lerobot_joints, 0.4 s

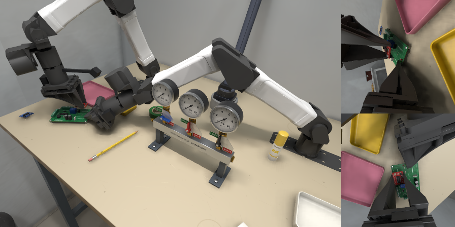R joints -19 23 95 68 86 33, 358 -366 46, -9 11 -99, 80 60 0, 25. L joints 65 62 62 -4 108 95, 372 -334 17, 63 -61 -48, -28 39 -88, 0. Camera 673 207 436, -68 -45 -58, -58 81 4
{"right_j1.pos": -19.5, "right_j2.pos": 23.5, "right_j3.pos": 95.4, "right_j4.pos": 68.0, "right_j5.pos": 85.7, "right_j6.pos": 33.1, "right_grip.pos": 33, "left_j1.pos": 64.8, "left_j2.pos": 62.1, "left_j3.pos": 62.4, "left_j4.pos": -4.3, "left_j5.pos": 108.4, "left_j6.pos": 95.5, "left_grip.pos": 0}

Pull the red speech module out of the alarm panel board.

{"right_j1.pos": -19.5, "right_j2.pos": 22.5, "right_j3.pos": 92.3, "right_j4.pos": 72.0, "right_j5.pos": 85.8, "right_j6.pos": 33.1, "right_grip.pos": 27, "left_j1.pos": 64.8, "left_j2.pos": 62.1, "left_j3.pos": 62.4, "left_j4.pos": -4.3, "left_j5.pos": 108.4, "left_j6.pos": 95.5, "left_grip.pos": 0}
